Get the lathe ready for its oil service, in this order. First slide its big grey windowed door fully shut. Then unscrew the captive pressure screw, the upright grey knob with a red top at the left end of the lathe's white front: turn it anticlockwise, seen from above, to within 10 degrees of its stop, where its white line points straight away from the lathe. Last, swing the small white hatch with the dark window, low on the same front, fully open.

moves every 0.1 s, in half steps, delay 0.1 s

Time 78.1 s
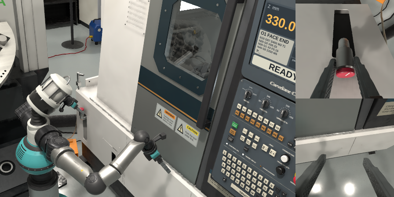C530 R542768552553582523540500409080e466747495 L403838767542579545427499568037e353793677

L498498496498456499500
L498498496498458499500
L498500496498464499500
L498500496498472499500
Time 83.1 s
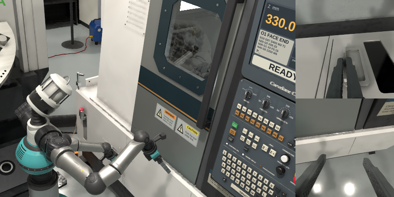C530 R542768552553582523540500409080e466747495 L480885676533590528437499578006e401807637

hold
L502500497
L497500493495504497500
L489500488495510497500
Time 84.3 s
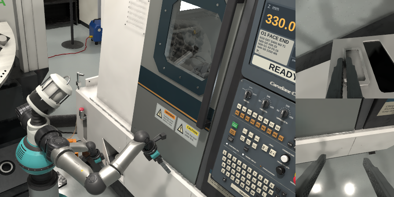C530 R542768552553582523540500409080e466747495 L458886666540591511478498598006e372819638

L400496500497552505500
L401496510497552508500
L401496520497552508500
L402496527500552507500
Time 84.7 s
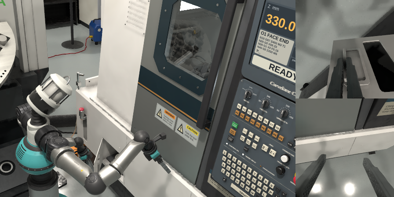C530 R542768552553582523540500409080e466747495 L436886665538593495516499599006e352816647

L404496538500552507500
L410498547501552506500
L415498554503552507500
L419500562505552508500
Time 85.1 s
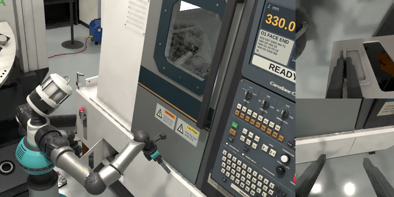C530 R542768552553582523540500409080e466747495 L416886673531593482551499586006e340807659

L427500569506550506500
L436502573507548504500
L447502571507546504500
L459504567508540503500
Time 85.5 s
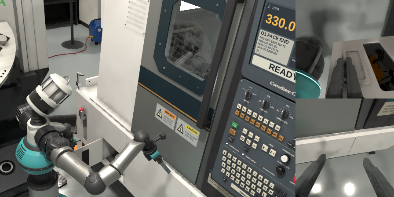C530 R542768552553582523540500409080e466747495 L401885687520595475578500563006e339800667

L469506563508536503500
L476506556508532503500
L484506547506526502500
L489506538507522500500
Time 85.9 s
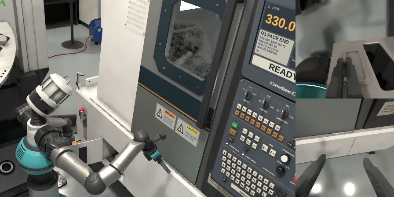C530 R542768552553582523540500409080e466747495 L394885699512595472591501542006e345798671

L493508533507518500500
L496508528506516499500
L499508523506512499500
L501508517504510498500
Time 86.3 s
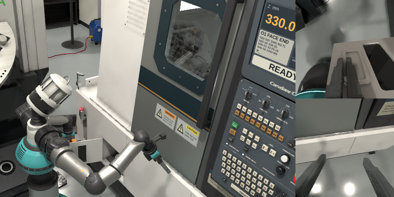C530 R542768552553582523540500409080e466747495 L392885706508596472595501531006e351797673

hold
hold
L502508511506502499500
hold
L502508511506502499540
